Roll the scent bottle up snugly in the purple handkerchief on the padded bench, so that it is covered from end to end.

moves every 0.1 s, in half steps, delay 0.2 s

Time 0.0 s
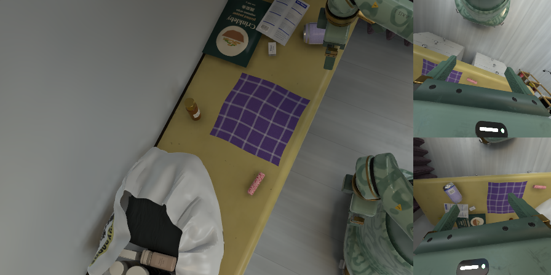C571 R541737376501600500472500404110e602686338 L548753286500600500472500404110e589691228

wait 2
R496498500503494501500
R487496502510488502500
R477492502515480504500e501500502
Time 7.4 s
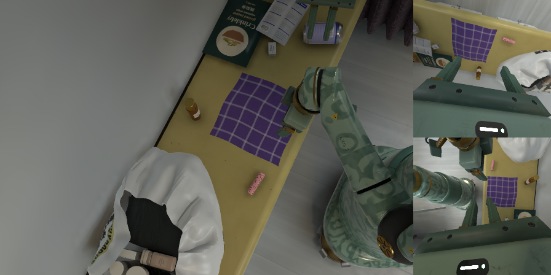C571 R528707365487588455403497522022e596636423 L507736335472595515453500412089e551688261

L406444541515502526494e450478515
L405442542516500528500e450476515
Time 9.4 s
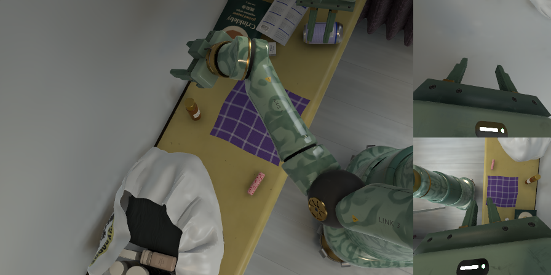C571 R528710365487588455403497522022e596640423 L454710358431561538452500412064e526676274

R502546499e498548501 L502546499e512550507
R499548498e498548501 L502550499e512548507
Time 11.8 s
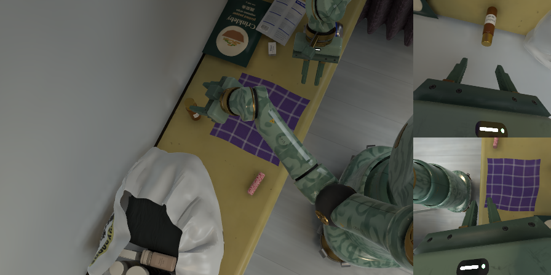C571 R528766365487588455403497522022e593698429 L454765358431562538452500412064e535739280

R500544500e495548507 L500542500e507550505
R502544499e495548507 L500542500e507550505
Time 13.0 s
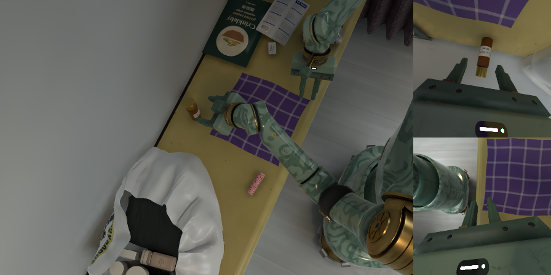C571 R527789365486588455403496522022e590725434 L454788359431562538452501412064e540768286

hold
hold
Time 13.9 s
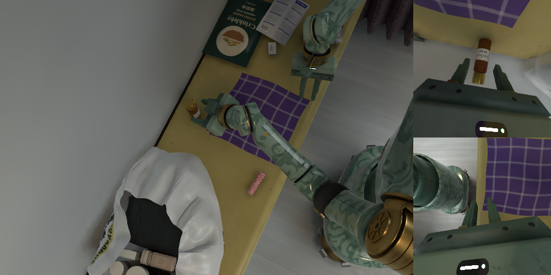C571 R528789365487588455403497522022e590725434 L447794360431562537452500412048e533766288

L484516508
hold
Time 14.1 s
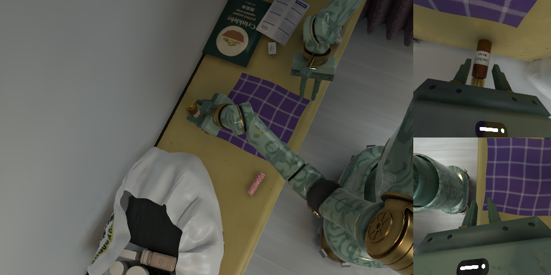C571 R528789365487588455403497522022e590725434 L443797362431562537452500412048e530764289

hold
L502498499500500500460
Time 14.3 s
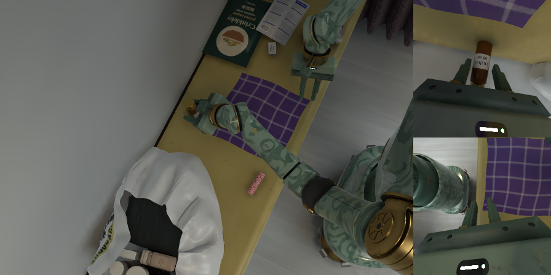C571 R528789365487588455403497522022e590725434 L442798363431562537452500412048e529763289

L500500500500500500460
L500500500500500500460
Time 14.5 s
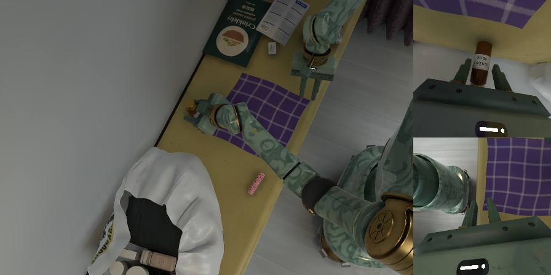C571 R528789365487588455403497522022e590725434 L442798363431562538452500412048e529763289

L502500499500500500490
L502500499500500500490
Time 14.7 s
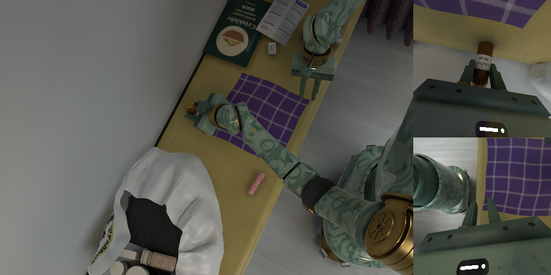C571 R528789365487588455403497522022e590725434 L442798363431562538452500412032e529763289

L500500500500500500490
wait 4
L506488499502494495500
L514480498504488485500
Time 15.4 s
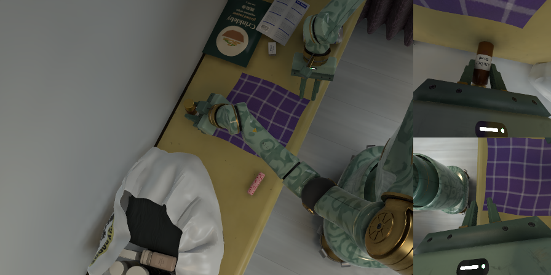C571 R528789365487588455403497522022e590725434 L442798363431562538452500412032e529763289

L525484497508480471500e506492517
L537498493512470461500e496492511
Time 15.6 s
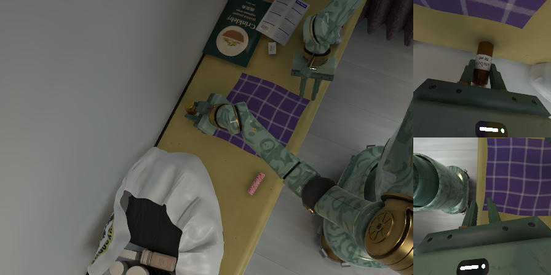C571 R528789365487588455403497522022e590725434 L443797363432564536455502411032e531763292

L547504491512466456500e497494508
L554504492512468456500e502496508
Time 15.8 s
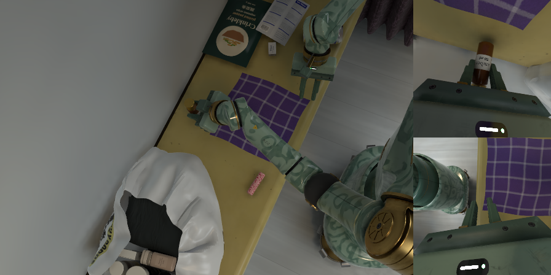C571 R528789365487588455403497522022e591725434 L446796362437570533464511407032e531762293

L554504492514468455500e499496507
L552504493513466454500e494494505
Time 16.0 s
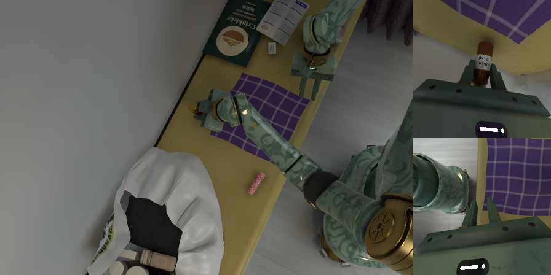C571 R528789365487588455403497522022e590725434 L451797361445579529478520404032e531762293

L550502494513466454500e493494503
L553502494514468455500e496498502
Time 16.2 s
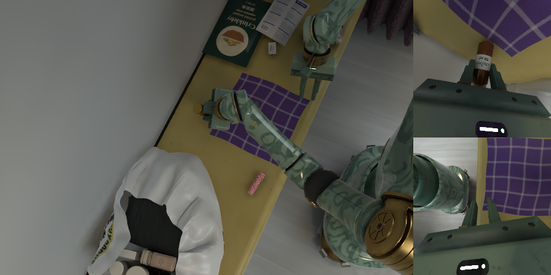C571 R528789365487588455403497522022e590725434 L457797360456585527494528404032e530762294

L558502492513468454500e498502496
L561502493513466454500e499504494
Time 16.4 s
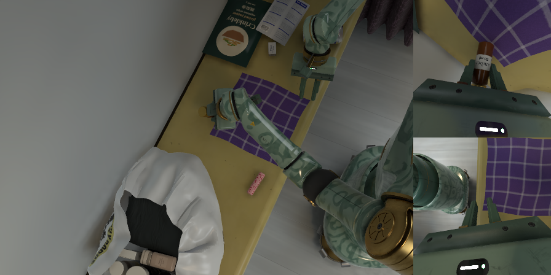C571 R528789365487588455403497522022e591725434 L463797360467590527511532406032e530761294

L561502493513466454500e499504489
L562502495513466454500e499508485
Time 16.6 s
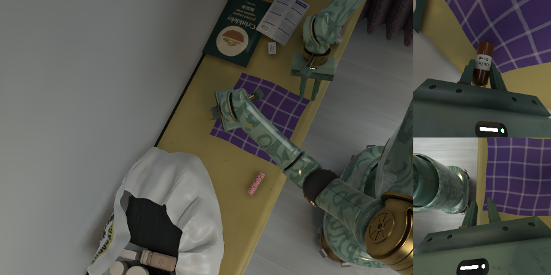C571 R528789365487588455403497522022e590725434 L469798359479594528528534410032e530762293

L560504495513466454500e502510481
L560506495513468454500e508514480
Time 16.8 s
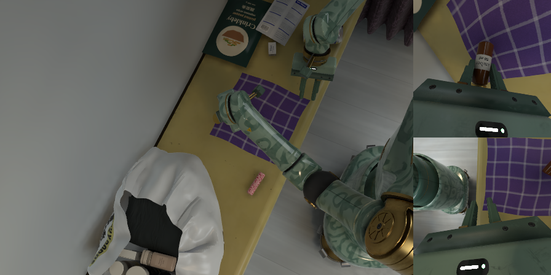C571 R528789365487588455403497522022e591725434 L475798359491595531544532416032e531763292

L564506496513468454500e520516481
R502504499 L566506495514468455500e527518478
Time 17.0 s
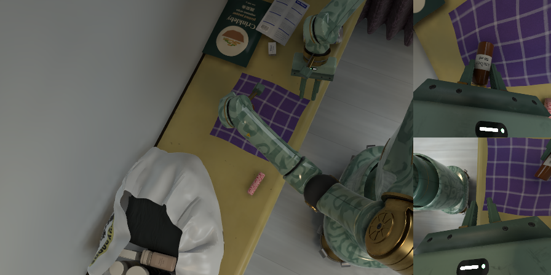C571 R528789365487588455403497522022e590725434 L482799358503593536559527424032e531764290

R502526499500498500500 L567508496512468456500e530518474
R502550499 L561510497511470459500e535516481
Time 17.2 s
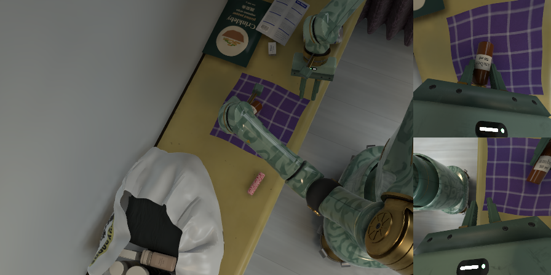C571 R528789365487588455403497522022e591725434 L489800358514590541572520433032e535766287

R500554500 L546508498509478469500e531512487
R500544500 L530504499507486479500e516508483
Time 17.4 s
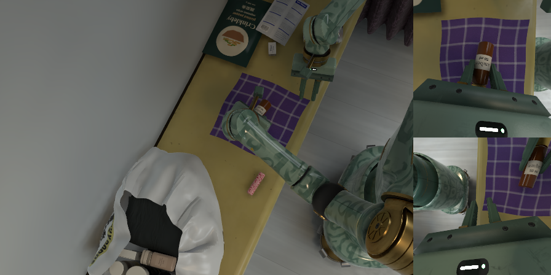C571 R528793365487588455402497521022e590728433 L496801357522585547582510443032e538768285

R500526500 L517502498503492488500e500506482
R500512500 L508502498502496495500e495504485
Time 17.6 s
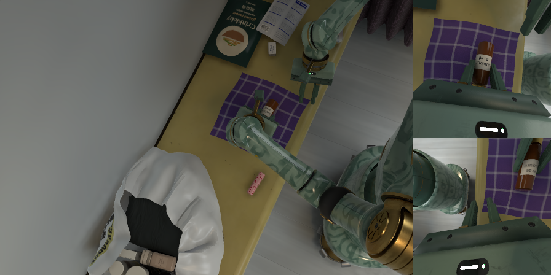C571 R528799365487588455402497521022e590730431 L500801357527581552586503450032e541769283

Le496502491
hold
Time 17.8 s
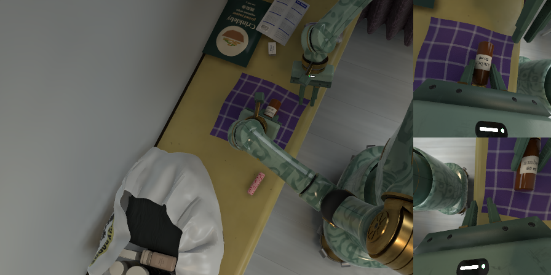C571 R528801365487588455402497521022e591731431 L502802357529579554588500452032e540769282

hold
L504512500
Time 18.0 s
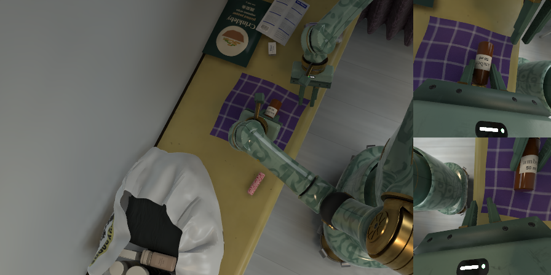C571 R528802366487588455402497521022e591731431 L502802357529579554588500452032e540769281

L509526500500498500500
L511526499
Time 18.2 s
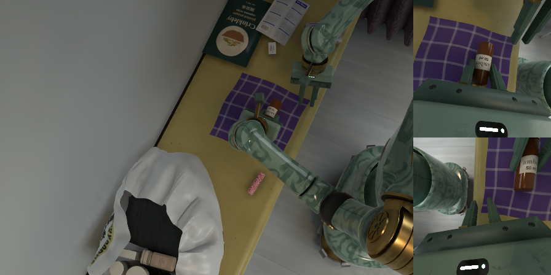C571 R528802365487588455402497521022e591731431 L502802357529579554588500452032e540770281

L508516498
L504510500
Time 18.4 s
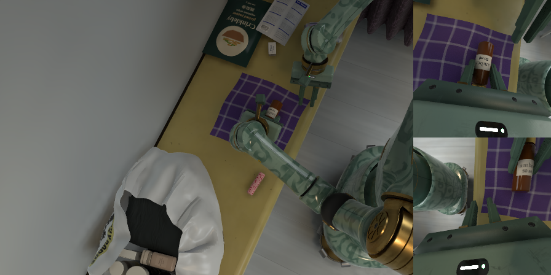C571 R528802365487588455402497521022e591731431 L503806357529579554588500453032e542770280

L504508498500500500511
hold
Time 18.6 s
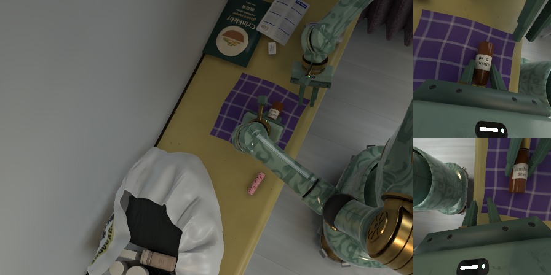C571 R528801365487588455402497521022e591731431 L503807357528579555588501453032e542770280

hold
L502506499
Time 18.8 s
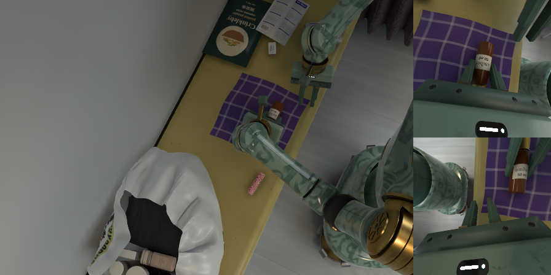C571 R528802365487588455402497521022e591731431 L504807357528579555588501453043e542770280

hold
hold
L496482487498500501500
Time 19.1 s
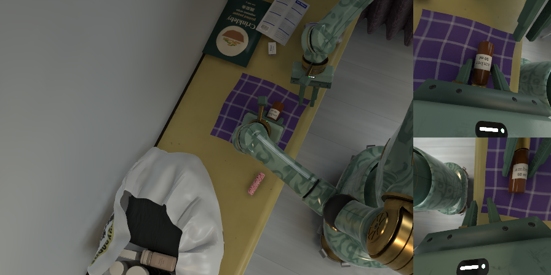C571 R528802365487588455402497521022e591731431 L504807357529579555588500453043e542770280

L491460471498502501493
L490452452495508504495
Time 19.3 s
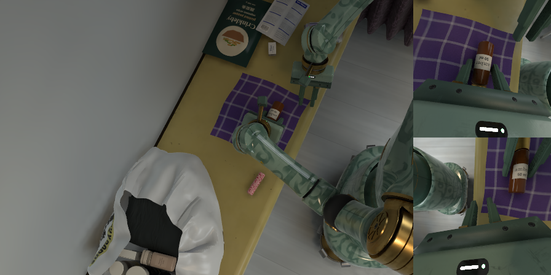C571 R528802365487588455402497521022e591731431 L503806356529579554588500453043e542770280

L495460434493516508494
L502478421490522511500
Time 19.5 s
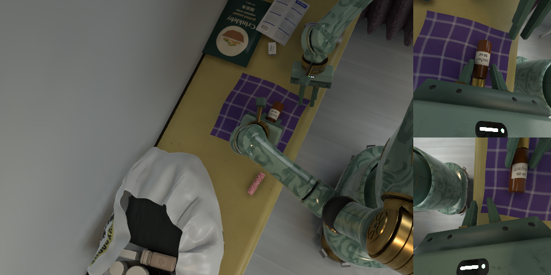C571 R528802366487588455402497521022e591731431 L502800351529580553587501451038e541771277

L508494416488528512493
L515506420487528511500e493506448
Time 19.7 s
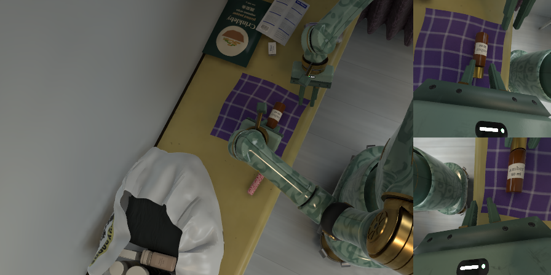C571 R528802366487588455402497521022e591731431 L502798343529583548583503445030e539772272

L521514428489524510500e503506452
L523518451492516506500e516506464
